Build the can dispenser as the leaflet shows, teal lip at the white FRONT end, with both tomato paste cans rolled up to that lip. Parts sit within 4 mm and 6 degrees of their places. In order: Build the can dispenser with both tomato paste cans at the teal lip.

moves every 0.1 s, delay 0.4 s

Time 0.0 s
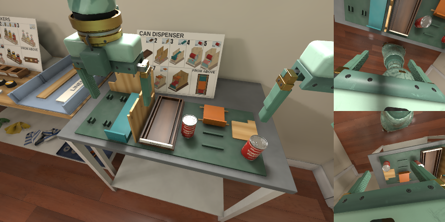C546 R561553291500600499402500521110e621514256 L477557312499600500598500479110e405509305

hold
B501502500
B505506499
R499500500 L499500500 B510511498
B515517497
B518522496
B521525495
B524528494
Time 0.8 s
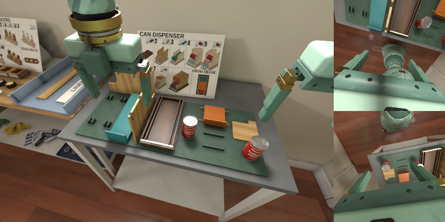C546 R561553291500600500402500521110e622515256 L477557312499600500598501479110e405509305

R500499500 B525529494
B525529494
B523527495
B521525495
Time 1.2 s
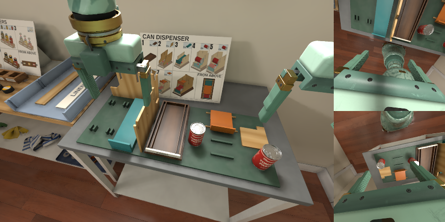C546 R561554291500600499402500521110e623515255 L477557312499600500598500479110e406509303

B518521496
B514516497
B509510498
hold
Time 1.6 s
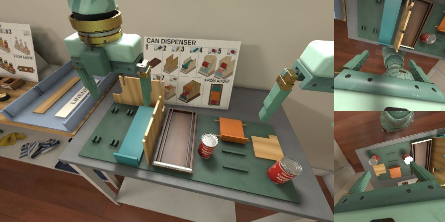C546 R561553291500600499402500521110e623514255 L477557312500600500598500479110e406509303

hold
hold
hold
hold
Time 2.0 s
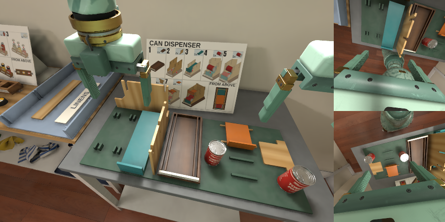C546 R561553291500600499402501521110e622514255 L477557312500600499598500479110e406509304

R492503503500500500460 L499502507501505499460
R482507507500500500460 L499506515502511498460
R469512515500500500460 L497511527502518496460
R460516520500500500461 L496514535503524495460
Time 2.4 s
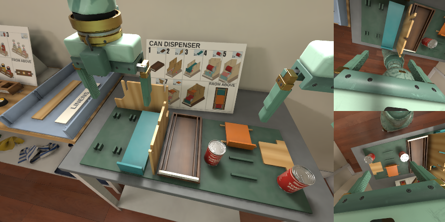C546 R561553291500600499402500521110e621514256 L477557312499600500598500479110e405509305

R453518523 L495515540504528494467
R450519523 L496516541505530493500
R449520523 L496516540505530493500
R448521524 L497515538506530494500
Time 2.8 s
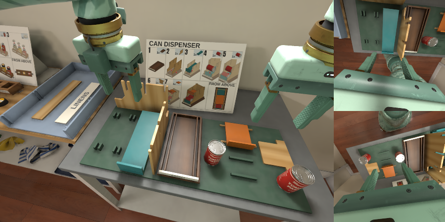C546 R552557296500600499402501522052e617515263 L477560320504600501592497460055e404514307

R448521525 L497515537506530494500
R449521524 L497514536505529494500
R451519523e454515519 L497514536505528493500
R454518521 L497514536505529493500
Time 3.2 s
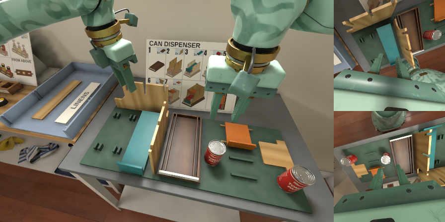C546 R531566306501600499402501521036e600517279 L476567337515599503566492425036e402528309

R461516518 L497514536505528494500
R468513515 L498514535505527494500
R477508511 L498512531505523495500
R486505507 L498510525504519496500
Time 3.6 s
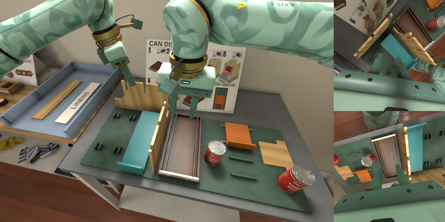C546 R510574316501600499402501521036e579522290 L475573352525597500528493404036e404540312

R493502503 L499506518503514497500
R498501501501500501500 L500504512502509498500
L500501506
L500500501501501500500
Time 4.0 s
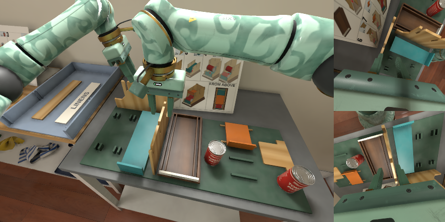C546 R498579322501600499402501522036e565525293 L474579366532595495491497400036e411547315

R500499499
hold
hold
hold
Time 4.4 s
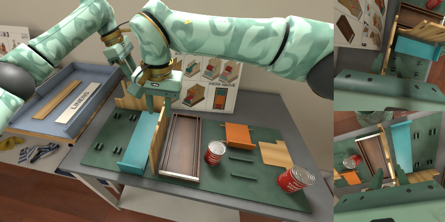C546 R497580323500600500402500521036e563526293 L473581371534594493480499402036e416548317

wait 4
R500506500
R500513501
R500515501
R500514501
R501516500
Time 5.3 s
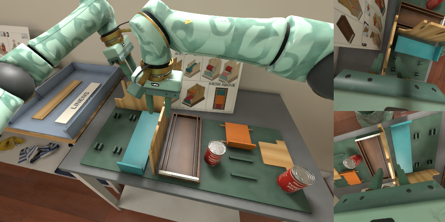C546 R497580323500600500402500521036e563526293 L473581371533594493480500402036e416548317

R501519500
R500521500
R500523499
R500520499e499516502 L500499499
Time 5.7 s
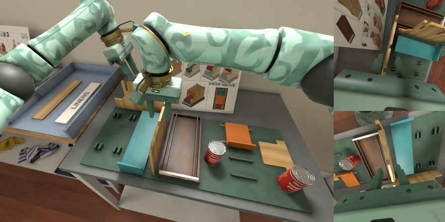C546 R497586324500600500402500521036e563530294 L473581371533594493480500402036e416548317

R500516500
R500508500
hold
hold
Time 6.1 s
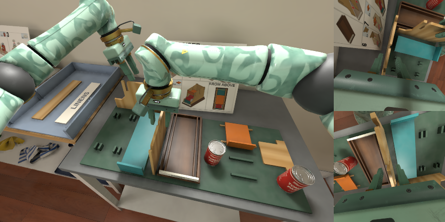C546 R497595324500600500402500521036e563535295 L473581371533594493480500402036e416548317

hold
hold
R500500499500500500464
hold
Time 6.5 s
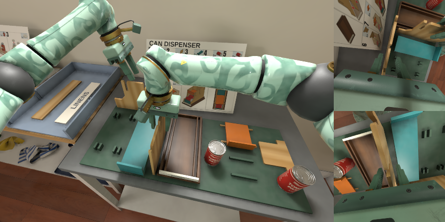C546 R497599324500600500402500521036e563538295 L473580371533594493480500402036e416548317

hold
R500499500
hold
hold
hold
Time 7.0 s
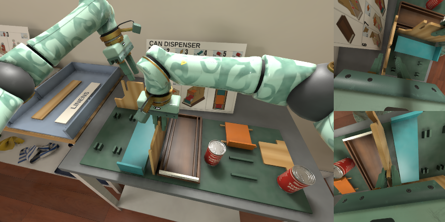C546 R497599323500600500402500521007e563538295 L473580371534594493480500402036e416548317

hold
hold
R500498499
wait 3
R500488499 L504506500500501500500
R500476499500501500500 L507513500
R502466499500506500500 L508515499500501500500
R505463500500513499500 L507513499
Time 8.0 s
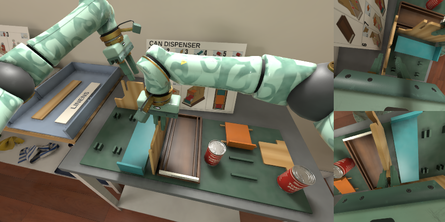C546 R497599324500600500402500521008e563538295 L473580371534594493480500402036e416548317

R508465499499522499500 L506514499
R511469500499529500500 L507517498
R513472500500532500500e510491498 L508521498
R514473500500533500500 L509522498500500500500
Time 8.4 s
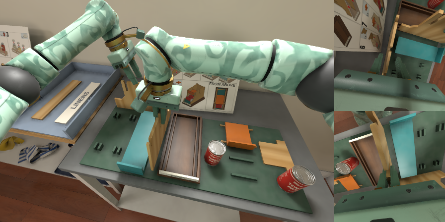C546 R498588324500600500404500527008e564533294 L476585371533594492479500402036e417551317

R513476500499533500500 L507520498
R512478501499533499500 L505514498
R512482500499533499500 L503507498500500500500
R513484500500533499500 L501502499
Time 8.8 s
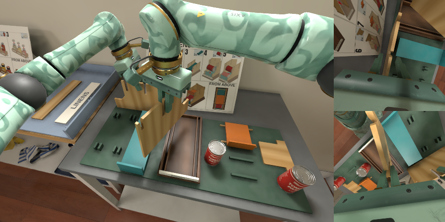C546 R503576324500600499423501564008e567526293 L479593370533594492479499402036e419555317

R513486501500533499500
R513488501500533499500
R513491501499532500500e508503500
R513493500499532500500
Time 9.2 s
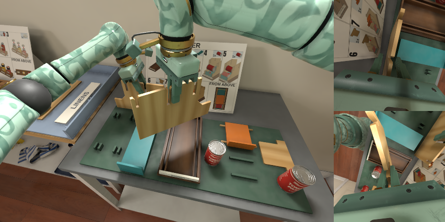C546 R508567324500600498463502593008e570522292 L481599370533594492479499402036e420558316

R513496501499533499500
R512497501500533499500
R512498500500533499500
R513500500499533499500
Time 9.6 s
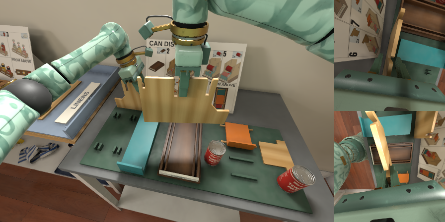C546 R514563325500600497511503599008e574522291 L481599370533594492479499402036e420558316

R513503500499533499500
R513505501499533498500e509513500
R513508501499532498500e509515500
R512510501499532499500
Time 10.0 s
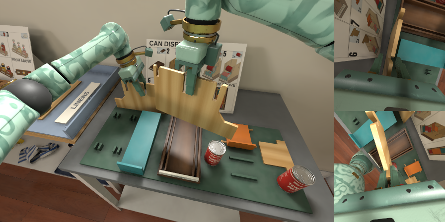C546 R519562325500600496556503583008e578523290 L481599370533594492479499402036e420558316

R512513501500533499500
R512516500499533498500
R513518501499533498500
R512521501499531498500e511516497
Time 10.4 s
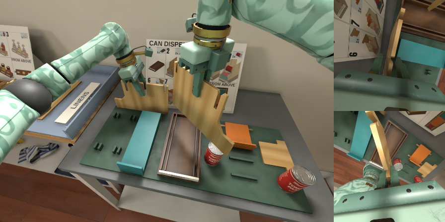C546 R524565326500600495588503547008e582528290 L481599370533594492479499402036e420558316

R509525500500524499500
R506528500500516499500
R503525500500509500500
R502518500
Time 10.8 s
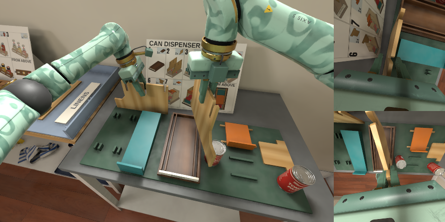C546 R530573326499600494600501500008e587535290 L481599370533594492479499402036e420558316

R500508499
R500502498
hold
hold
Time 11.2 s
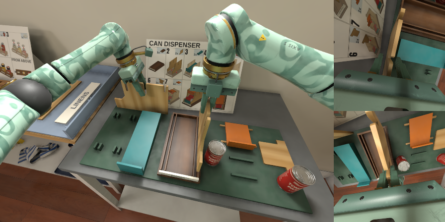C546 R532584326499600494598500479008e590544289 L481599370533594492479499402036e420558316

hold
R499500499
R499502498
R499504498
R500504498500501500500
R500504498
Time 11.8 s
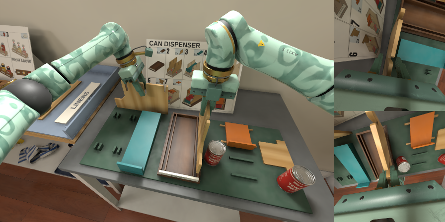C546 R532586326499600494598500479008e590545288 L481599370533594492479499402036e420558316

R500504498
R500504499
R500504500
R500504500
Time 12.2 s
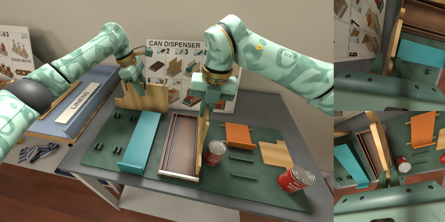C546 R532587326499600494598500479008e590547288 L481599370533594492479499402036e420558316

R500504499
R500503500
R500502502
R500501503
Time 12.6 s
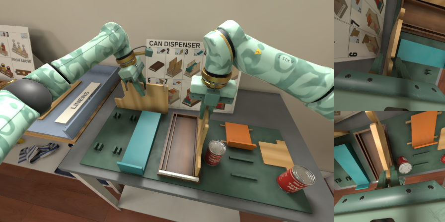C546 R532589326499600494598500479008e590548288 L481599370533594492479499402036e420558316

R501501503
R501501501
R500502499501500500500
R500502498503500499500
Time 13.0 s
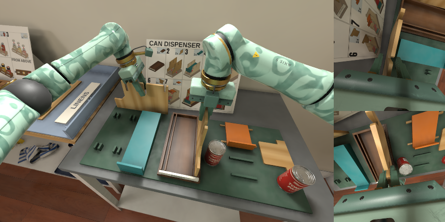C546 R532591326499600494598500479008e590549288 L481599370533594492479499402036e420558316

R500502498
R500502499502500500500
R500502498503500500500
R499502498503500499500
